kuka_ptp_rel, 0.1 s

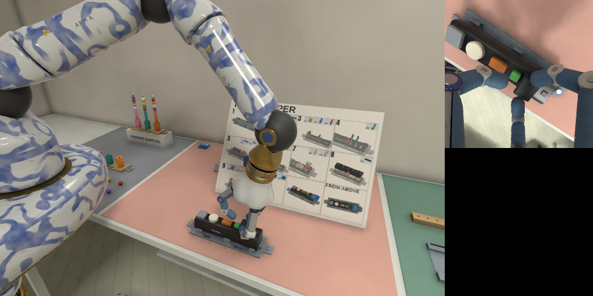R joints 42 58 -33 95 43 56 -8, 263 -387 57, 1 26 -97, 1 -97 -26, 32, tips 0 -22 131, 22 11 132, -22 11 132. Torso joints 579. Base. Camera -145 -545 467, 81 40 -44, 43 -90 -2

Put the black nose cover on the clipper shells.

PTP_REL {A1 0.24, A2 -0.25, A3 0.24, A4 0.45, A5 0.58, A6 -0.81, A7 -0.50}
GRIP(16.9)
